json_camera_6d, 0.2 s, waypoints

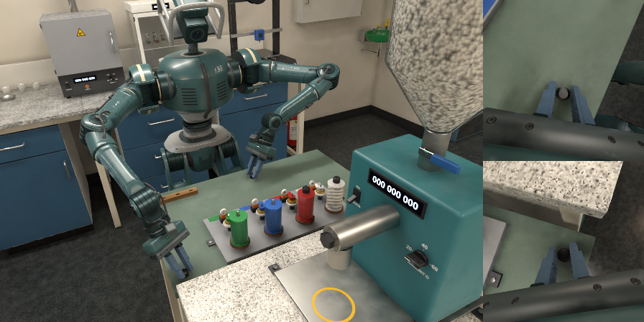R -151 288 900, 45 88 17, -58 43 -69, 21. L 41 47 1302, -34 93 16, -64 -35 68, 24. Base. Camera 709, -5 -87 -50
{"right": {"position": [-0.151, 0.288, 0.900], "rotation": [0.680, -0.217, -0.700, -0.577, 0.430, -0.694], "gripper": 0.021}, "left": {"position": [0.041, 0.047, 1.302], "rotation": [-0.690, -0.131, -0.712, -0.638, -0.353, 0.684], "gripper": 0.024}, "base": [0.000, 0.000, 0.000]}

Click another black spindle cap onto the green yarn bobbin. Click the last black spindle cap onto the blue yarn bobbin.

{"right": {"position": [-0.151, 0.288, 0.900], "rotation": [0.686, -0.219, -0.694, -0.571, 0.430, -0.699], "gripper": 0.000}, "left": {"position": [0.041, 0.046, 1.302], "rotation": [-0.691, -0.130, -0.711, -0.639, -0.352, 0.684], "gripper": 0.000}, "base": [0.000, 0.000, 0.000]}
